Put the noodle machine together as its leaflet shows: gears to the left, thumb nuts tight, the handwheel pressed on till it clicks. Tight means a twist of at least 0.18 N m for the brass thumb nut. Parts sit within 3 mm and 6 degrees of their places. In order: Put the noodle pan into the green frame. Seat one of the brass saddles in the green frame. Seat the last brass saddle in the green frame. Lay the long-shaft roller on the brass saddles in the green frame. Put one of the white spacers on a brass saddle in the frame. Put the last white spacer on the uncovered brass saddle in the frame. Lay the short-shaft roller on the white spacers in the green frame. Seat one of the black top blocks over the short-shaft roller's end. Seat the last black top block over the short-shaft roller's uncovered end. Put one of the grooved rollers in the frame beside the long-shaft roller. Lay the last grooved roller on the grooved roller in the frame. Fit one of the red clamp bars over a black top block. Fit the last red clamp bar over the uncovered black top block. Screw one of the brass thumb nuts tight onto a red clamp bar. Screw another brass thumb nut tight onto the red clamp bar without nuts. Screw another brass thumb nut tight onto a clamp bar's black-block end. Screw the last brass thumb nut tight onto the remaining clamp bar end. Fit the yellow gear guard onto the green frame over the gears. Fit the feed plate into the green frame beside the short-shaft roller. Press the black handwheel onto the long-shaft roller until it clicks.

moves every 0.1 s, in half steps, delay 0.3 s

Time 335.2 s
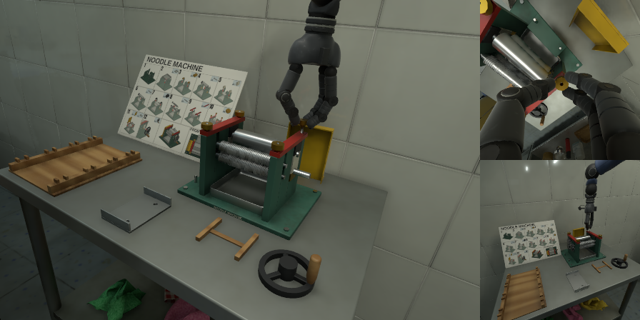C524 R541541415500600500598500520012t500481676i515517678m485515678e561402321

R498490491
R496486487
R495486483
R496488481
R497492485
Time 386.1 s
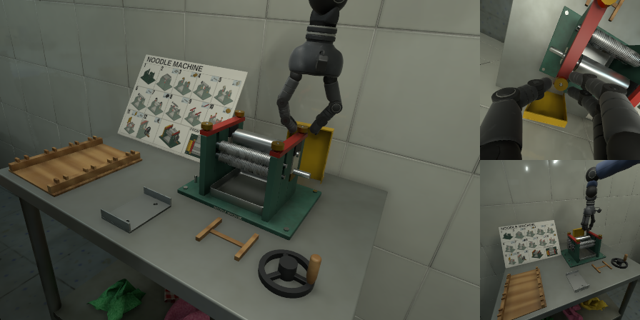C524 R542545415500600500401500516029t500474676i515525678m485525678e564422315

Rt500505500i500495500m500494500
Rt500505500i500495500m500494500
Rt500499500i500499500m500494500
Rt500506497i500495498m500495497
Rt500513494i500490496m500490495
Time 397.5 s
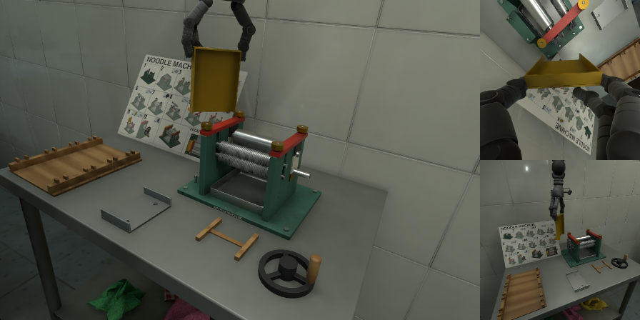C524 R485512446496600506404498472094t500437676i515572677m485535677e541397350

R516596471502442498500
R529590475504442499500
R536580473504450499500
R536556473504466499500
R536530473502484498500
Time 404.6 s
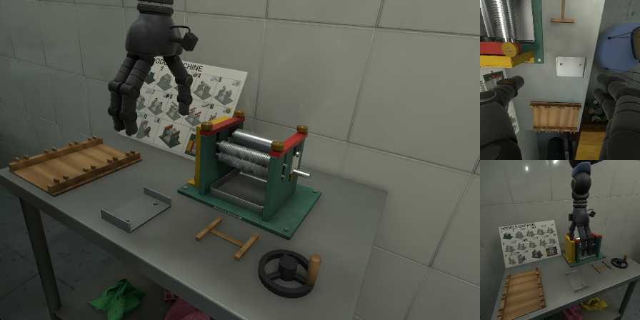C524 R462541392499600502447501415130t500423676i515575678m485575678e548411343

R499600496
R500576498
R498552500
R498524500
R498506498
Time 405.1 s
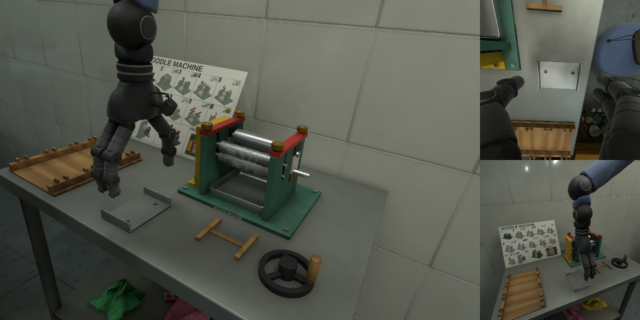C524 R457569385501600499448500415130t500423676i515575678m485575678e540426350

hold
hold
R500522502500498500500
R499548504
R498554502e486530507
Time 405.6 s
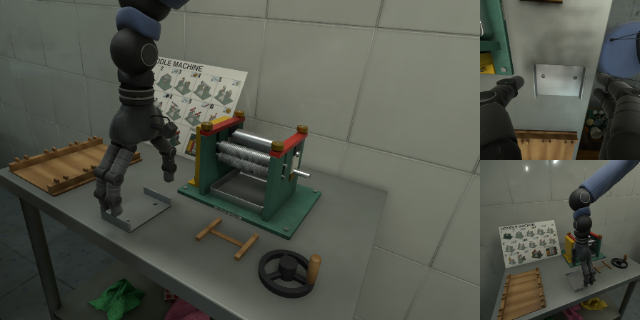C524 R457577385500600500448500415130t500423676i515575678m485575678e540431351

R498540498
R498520498
R499506496
hold
hold
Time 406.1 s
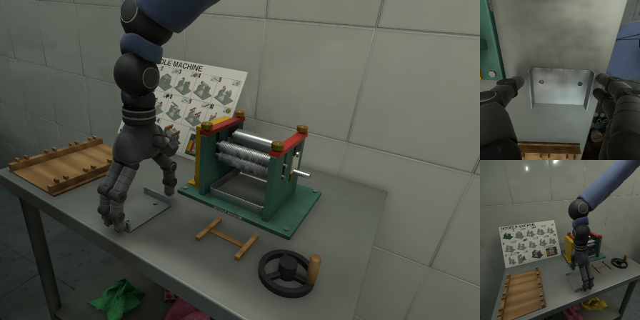C524 R457587386500600499449500414130t500423676i515575678m485575678e537436352

Rt500503500i500495500m500496500
Rt500504500i500494500
Rt500504500i500494500m500495500
Rt500503500i500494500m500495500
Rt500502500i500500501m500495500
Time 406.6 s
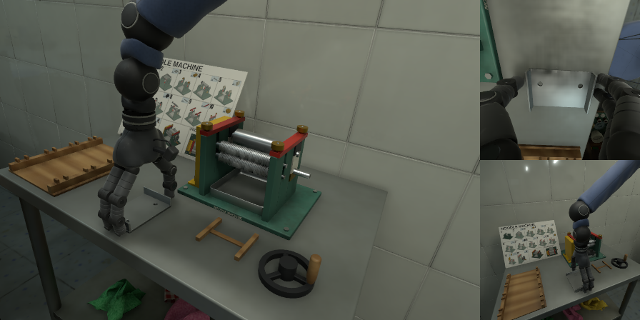C524 R457588385500600500449500414128t500424676i515574678m485574678e537437352

Rt500503500i500501500m500495500
Rt500504501i500494501
Rt500518502i500483501m500486501
Rt500531501i500474500m500476501
Rt500536499i500472499m500472500
Rt500537498i500471499m500471500
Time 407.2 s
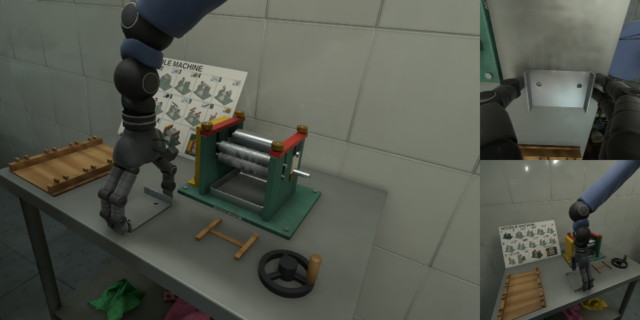C524 R457588385500600500449500414118t500428676i515569678m485568678e537437352

Ri500471499
hold
Ri500470499
hold
R498494498
R498470498
R498440500
R498412498e520448490
R498392498
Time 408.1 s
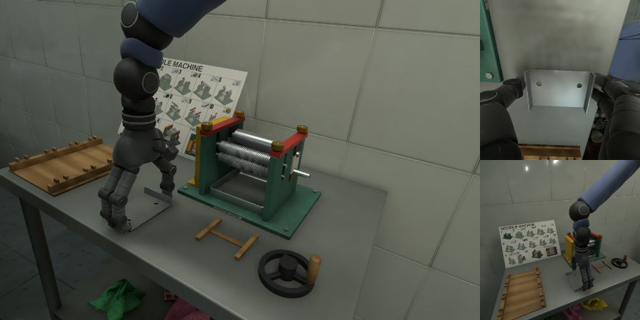C524 R457587385500600500449500414113t500431677i515566678m485567678e537437352

R498382500
R502380502498496500500
R514382511498488500500e523432478
R530390522498480500500e524432472
R554410537498466500500e527444465
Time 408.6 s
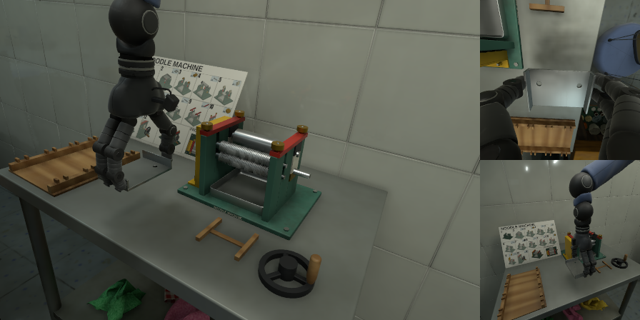C524 R457561386500600501449500414113t500431677i515566678m485567678e542423349

R573432551500454500500e531460457
R588456560500446500500e523472464
R593474563500442500500e518480471
R595480568500440500500
R595482566500440498500
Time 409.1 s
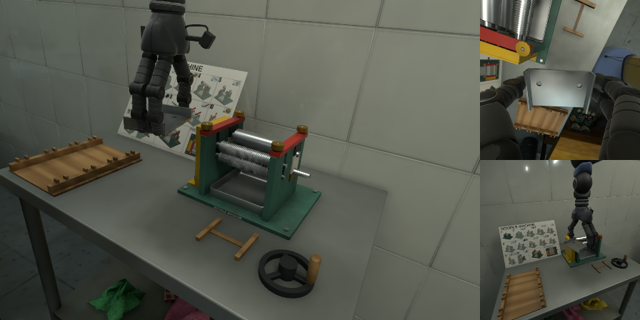C524 R471538395500600500477500403113t500431677i515566678m485567678e550407340

R595480566502440498500
R593482565502440498500e503486495
R595480566502440498500e498482502
R593480563502442498500e492484509
R593482563502442500500e489488514
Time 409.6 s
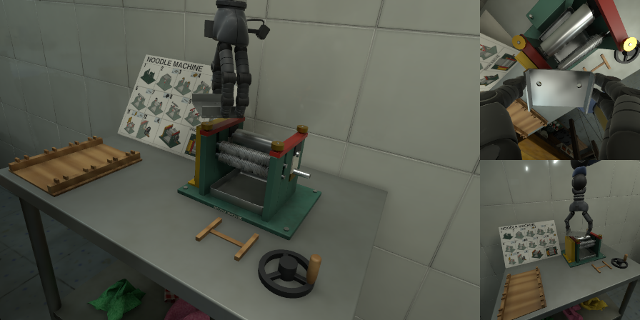C524 R498533414500600499534499406113t500431677i515566678m485567678e554403334

R591490565502442500500e483492523
R575524552502452498500
R556562538502464498500
R529588518502480498500
R507594504
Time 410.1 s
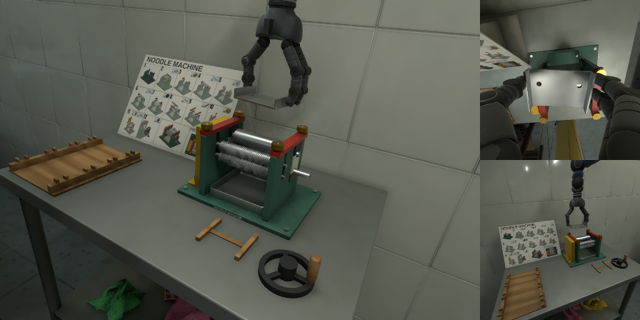C524 R524531432499600499578500438113t500431677i515566678m485567678e552398336

R495576497
R493550495e496550509
R495524495e502542502
hold
hold
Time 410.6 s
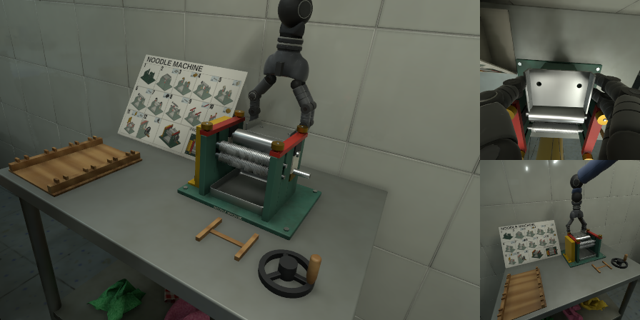C524 R530553436500600499586500449113t500431677i515566678m485567678e547408344

hold
hold
hold
R496498499
R496502499502502498500
R496504499
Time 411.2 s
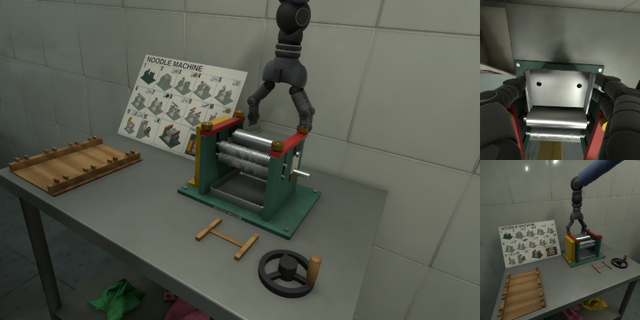C524 R530555436500600500586500448113t500431677i515566678m485567678e548412343

R496504497
R496504497
R496504497
R498506498
R498506498
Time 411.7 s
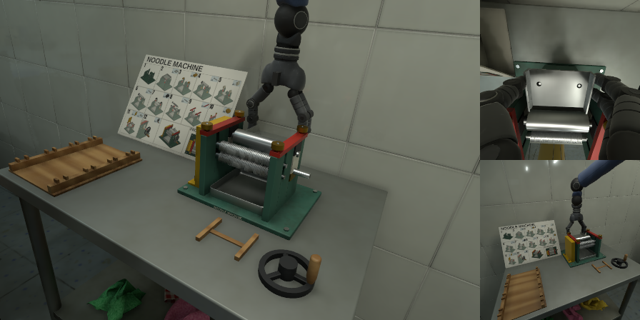C524 R529557436500600501585500447113t500431677i515566678m485567678e548413343

R498506498
R498506500
R496506499
R496504499
R498494498
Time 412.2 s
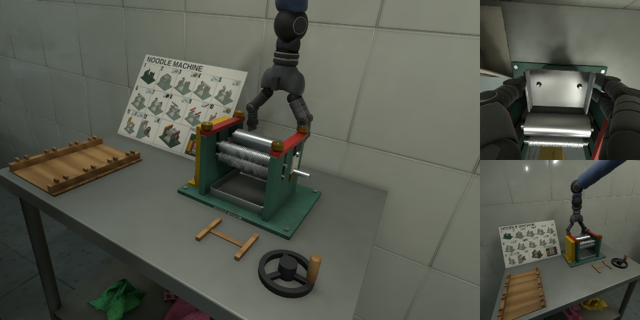C524 R529560436500600501585500447113t500431677i515566678m485567678e547415344

hold
hold
hold
hold
hold
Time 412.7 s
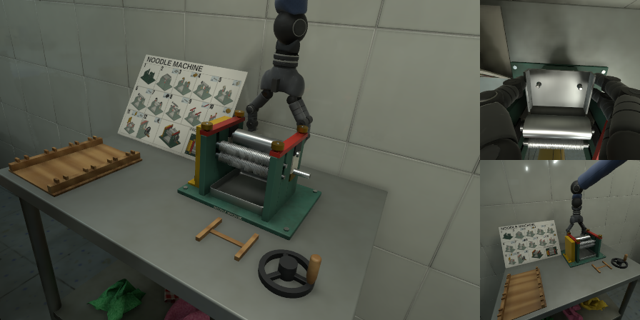C524 R529561436501600501585500447113t500431677i515566678m485567678e547416344

Rt500534499i500471500m500472500
R496496499t500516501i500486501m500486501
Rt500499500i500501500m500501500
Rt500498500i500502500m500502500
Rt500498500i500503500m500503500
R498496498t500497500i500503500m500503500
Rt500495500i500506500m500506500
Rt500496500i500504500m500504500
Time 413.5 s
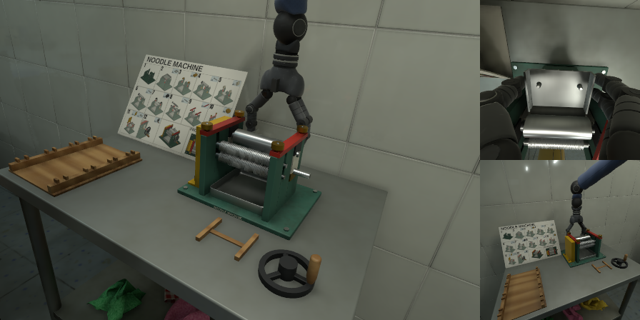C524 R529561436501600501585500447119t500428677i515569678m485569678e547415344

Rt500499500m500502500
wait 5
R498468498t500506500i500496500m500495500
R498438498t500513500i500489500m500488500
R496412497i500489500m500488500
R497398493498504500500i500489500m500488500
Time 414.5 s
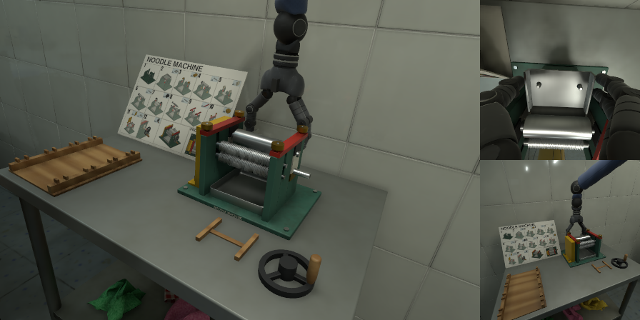C524 R529561436500600501585500448127t500424677i515574678m485574678e547415344

R498394481498522500500t500504500i500489500m500488500
R498406467498544500500t500504500i500488500m500488500
R497444453498564500500t500506500i500488500m500488500e526492460
R497484442498580502500t500508500i500488500m500488500e527504458
R498504436498588502500t500509500i500488500m500488500
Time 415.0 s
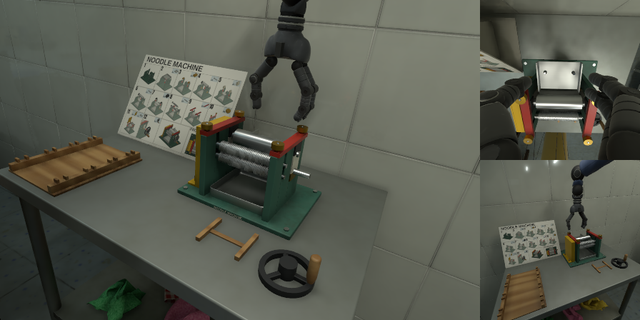C524 R529538435501600502581500442099t500437677i515559678m485558678e552405337

R498506436498586502500t500509500i500488500m500488500
R496502438498586500500t500511500i500488500m500488500
R496504436500586500500t500511500i500495500m500495500
R496502438500586500500t500512500i500495500m500495500e523514454
R498504436498586502500t500512500i500496500e521510457
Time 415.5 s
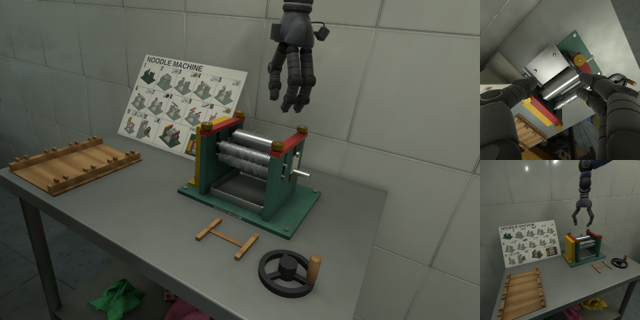C524 R529533420500600501522501402069t500448677i515541678m485540678e561406323

R496504438498586502500t500507499i500492499m500493499e521514455
R498504436500586502500t500503500i500498500m500499500e520512449
R498502438500586500500t500507498i500495499m500495499
R496504438498586500500t500502500i500501500m500502500
R496506438498586502500
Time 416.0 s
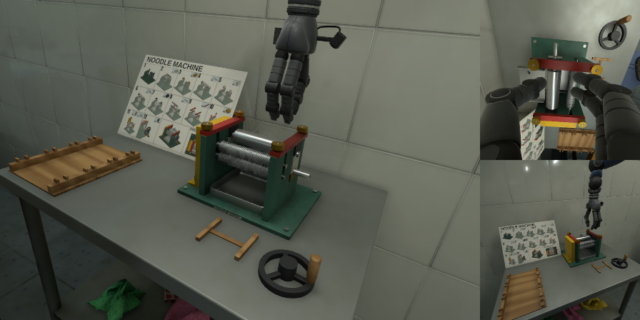C524 R529534403501600501443501418043t500465677i515531678m485531678e567410309

R498502438500586502500
R498504436500586500500
R496504438500586500500i500501500
R496504436498586502500
R498502438498586502500e512502451
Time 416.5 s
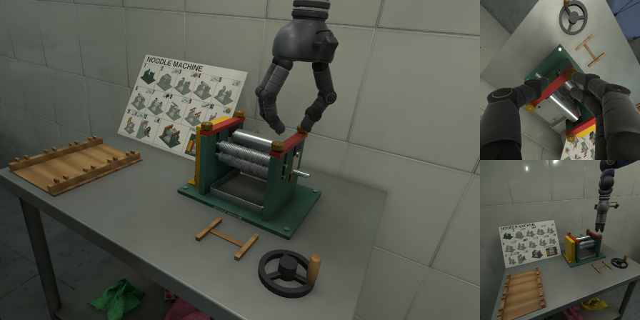C524 R529536387500600501401500485040t500468676i515530678m485530678e572413295

R496504438500586500500e510502451
R496504438500586500500e511502447
R498504438500586502500
R498502438500586502500
R496506436498586500500
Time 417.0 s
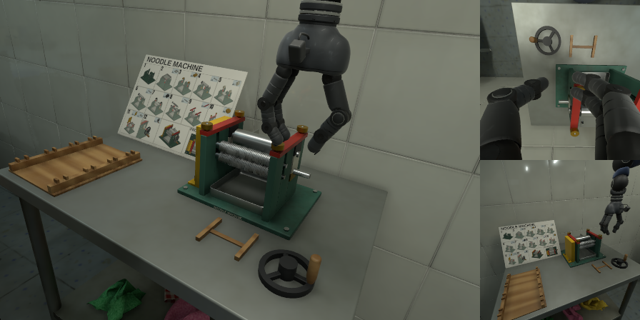C524 R529538370501600501422500562040t500468676i515531678m485531678e576415281

R496516440498584500500
R498550451500570500500
R498588461500554502500
R498606477500530500500
R498602491500510500500
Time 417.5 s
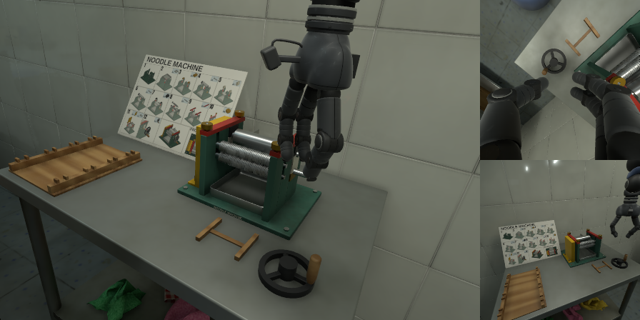C524 R529541354501600500491500600040t500468676i515531678m485531678e577416267

R498582498
R498554498e497508524
R498524498e497502514
R496504497e500500502
hold
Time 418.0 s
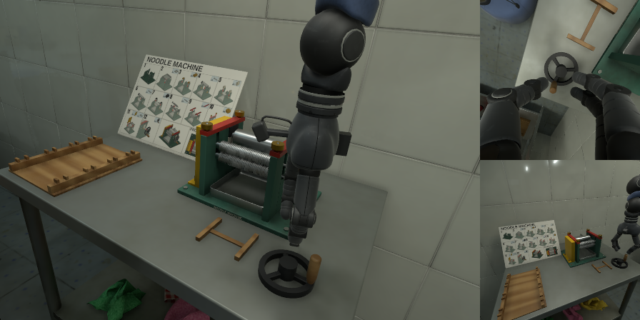C524 R529567348500600499518501598040t500468676i515531678m485531678e577420273

hold
hold
hold
hold
R498498500
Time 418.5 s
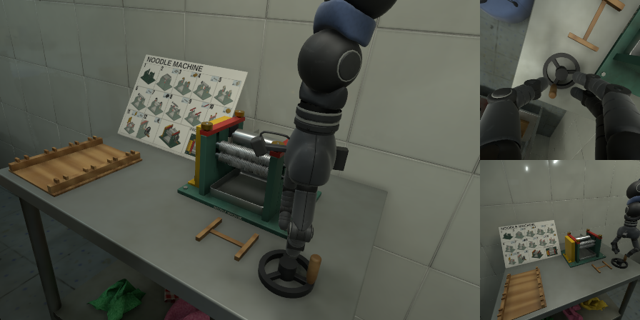C524 R529570348500600500517500599040t500468676i515531678m485531678e576420275

hold
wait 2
R498516500
R498538500500502500500
R500552500
R500552500
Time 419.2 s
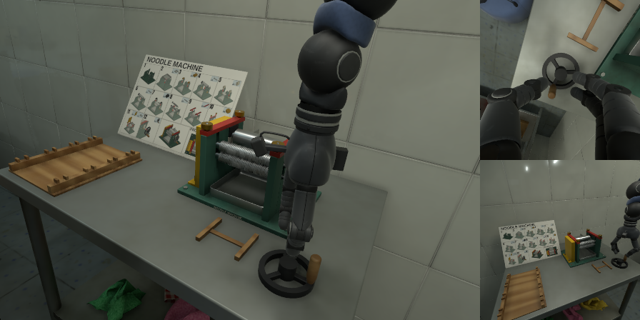C524 R529571349500600500517500599040t500468676i515531678m485531678e576420275

R498544498
R496532497
R498516498
hold
hold
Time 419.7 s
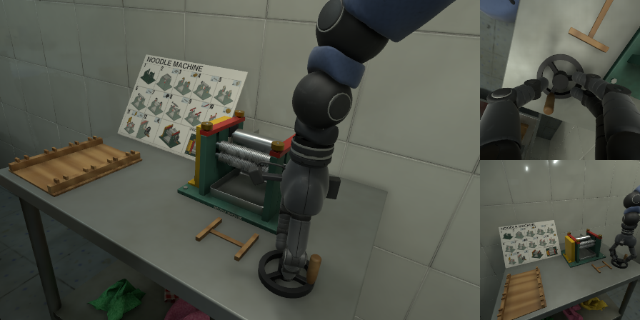C524 R529584349500600499518501598040t500468676i515531678m485531678e575425282

hold
hold
Rt500505500i500496500m500496500
hold
Rt500505500i500496500m500496500
Rt500505500i500496500m500496500
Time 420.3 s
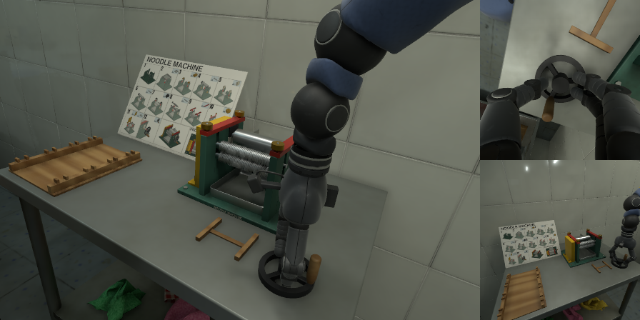C524 R529586349500600500518500598040t500468676i515531678m485531678e575425283

Rt500505500i500496500m500496500
Rt500499500i500496500m500496500
Rt500498500i500496500m500496500
Ri500496500m500501500
Ri500496500m500501500
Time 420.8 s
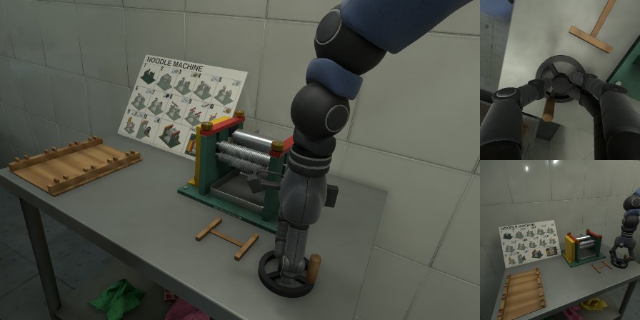C524 R529586349500600500518500598027t500475677i515525678m485525678e574425283

Ri500496500
Rt500505499i500497499m500496499
Rt500513496i500492497m500490497
Rt500515495i500490496m500489497
Rt500515495i500489496m500490497
Rt500517493i500486495m500488496
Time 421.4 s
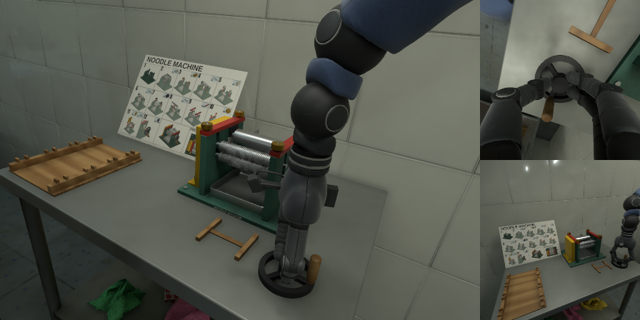C524 R529586349500600500518500598024t500474676i515520678m485522677e574425283

Rt500520492i500484494m500485495
hold
Rt500520492i500483494m500484495
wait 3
R498496498
hold
hold
R498470498
R500446500502500502500
R508450510508500512500t500522491i500482493m500483494
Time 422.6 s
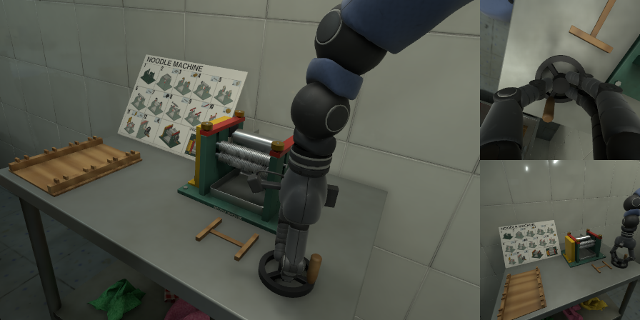C524 R529586349500600500518500598020t500477676i515519678m485520677e575425283

R518466522516500524500t500525489i500480491m500481492
R535478540525498540500t500528487i500478490m500478491
R546486554532498553500t500529487i500477490
R553488560538498556500
R553488560540498557500
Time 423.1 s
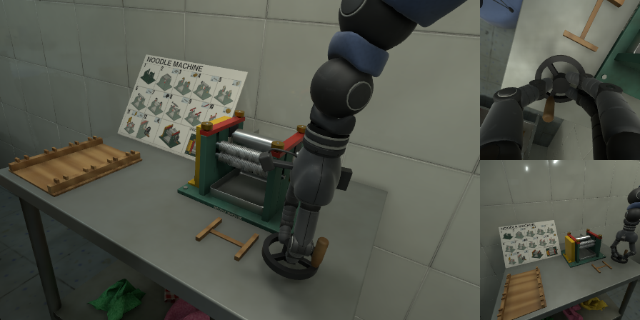C524 R531577351491599505518496598020t500477676i515519677m485520677e577422272

R549488553537498552500
R539490540531498541500
R527492530524500531500e496526542
R522494525521500529500e493530547
R523494527519500526500e490540551
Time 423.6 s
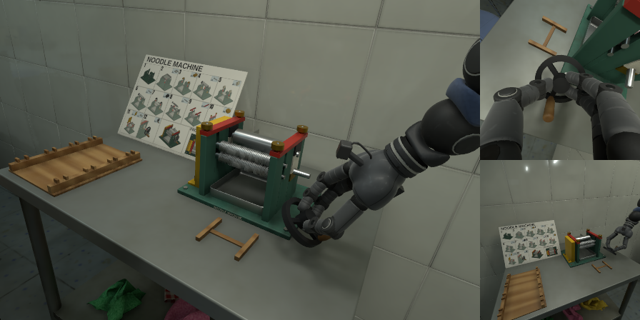C524 R542574368446578532522477595020t500477676i515519677m485520677e577422265

R522496525519500526500e487554556
R516496520516500522500m500477490e486556550
R511496515513500515500
R508494512510502512500
R506496509509502514500
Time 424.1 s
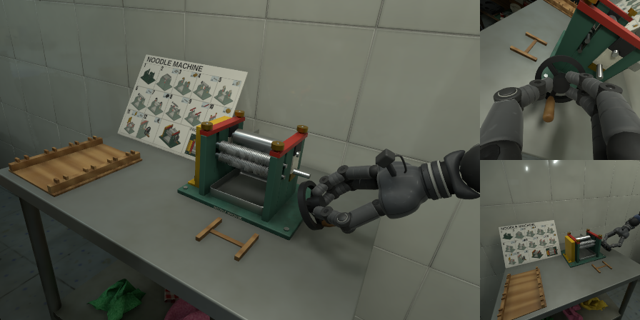C524 R549573376428554544529467590020t500477676i515519677m485520677e575429275

R506494511509500514500
R506496511510500512500
R506496511510502512500
R506496513510502512500
R504494511508500512500
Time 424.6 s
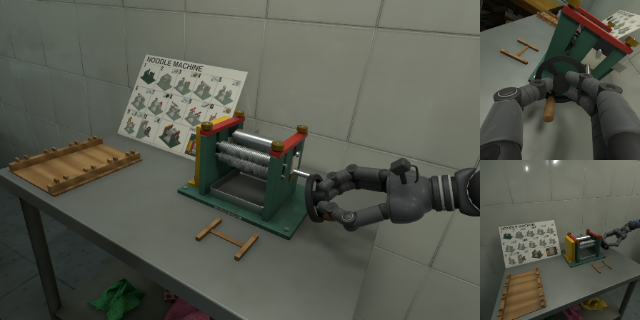C524 R552572380421540547533463587020t500477676i515519677m485520677e572441281

R504494513509500514500
R505494515509500514500e456616497
R504498513510500512500e450620496
R503496515510500512500
R503496515511502515500
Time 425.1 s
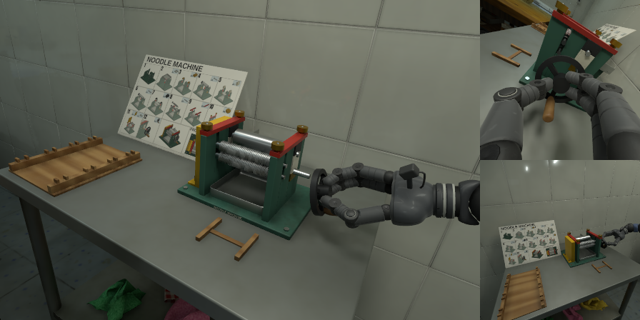C524 R555571384418527550537460584020t500477676i515519677m485520677e567459281

R505494515511502516500
R506496513511502516500
R505494515511500515500
R499494516509500514500e450564525
R481494523506500511500e472534519
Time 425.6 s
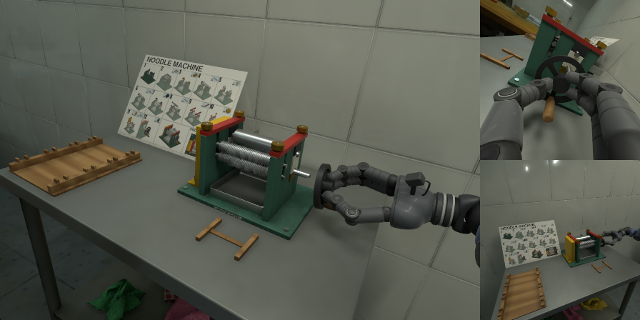C524 R557571388415513551542458580020t500477676i515519677m485520677e556483280

R469492524e489510514
R476492516502502500500e494504511
Re492508509
hold
hold
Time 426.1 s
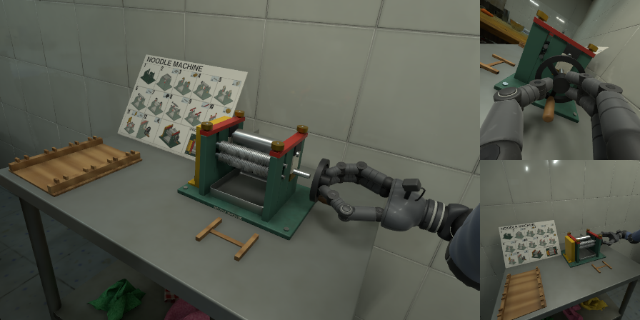C524 R557571392414500552547458578020t500477676i515519677m485520677e549494281

hold
hold
R494492499
hold
hold
hold
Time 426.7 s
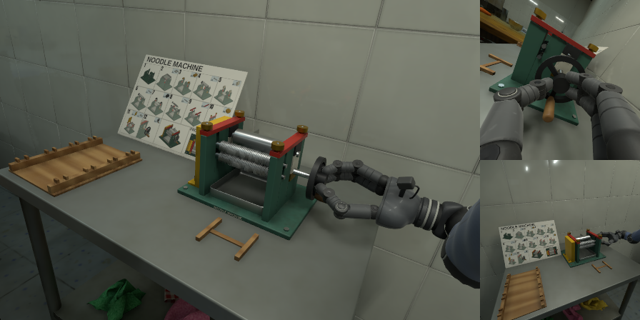C524 R555571394415500552547458577020t500477676i515519677m485520677e549493281

R494496499
R489494502502500500500e490512510
R487494504e492508509
R489494504e495504507
R489494504500500500500e496504507
R487494504e497504505
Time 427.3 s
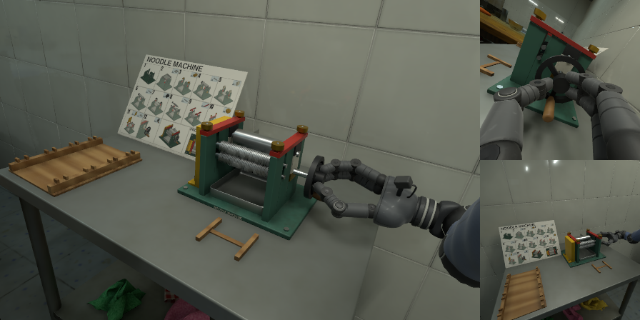C524 R553570395415500552548457577020t500477676i515519677m485520677e550493280

R487494504e497502505
R487494504e496502507
R487494504e494506509
R487494504e492510511
R487494504e490510510
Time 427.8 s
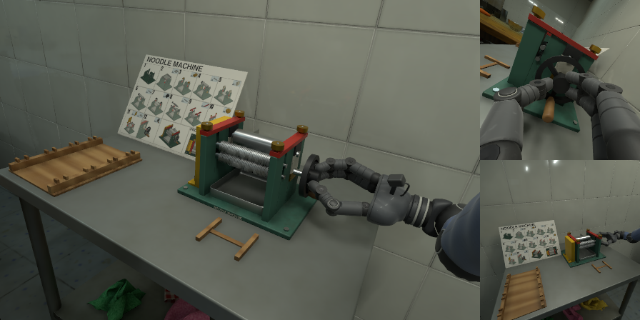C524 R551570396415499552548457577020t500477676i515518677m485520677e552491280

R487494506e489512512
R487494506e489512512
R487494504e490512510
R489494502e490512510
hold
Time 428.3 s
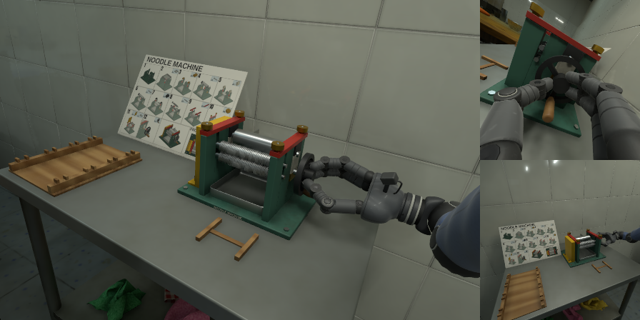C524 R548571398415500552548457577020t500477676i515518677m485520677e553489280

R496494497
hold
hold
hold
hold
